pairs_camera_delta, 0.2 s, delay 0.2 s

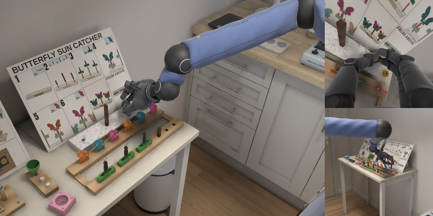R -129 -29 1226, -55 11 83, 33 -88 33, 0, tips 0 -11 176, 15 5 176, -15 15 178. Base. Camera 844, 6 -77 -63

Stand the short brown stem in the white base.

position x=+5 y=-2 z=-7 grip=+19 thumb thumb_x=+0 thumb_y=-10 thumb_z=+1 index index_x=+0 index_y=+13 index_z=+2 middle middle_x=+0 middle_y=+5 middle_z=+0 | base forward=+0 left=+0 turn_left=+0.0
